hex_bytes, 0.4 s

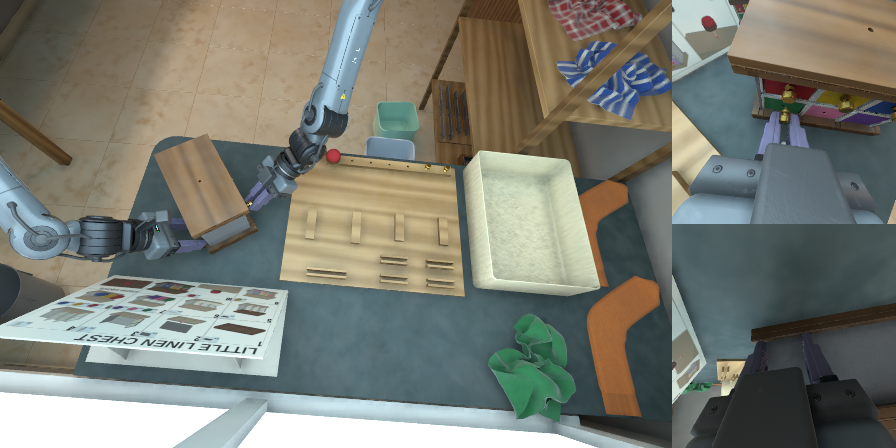R -297 750 269, 53 79 32, -52 0 86, 50. L -160 737 356, -65 65 -39, -51 0 86, 14. Base. Camera 796, 6 92 38, 100 -7 0

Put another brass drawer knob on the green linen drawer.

80080080080080080077C7947CF89F80581B805FEB800800800
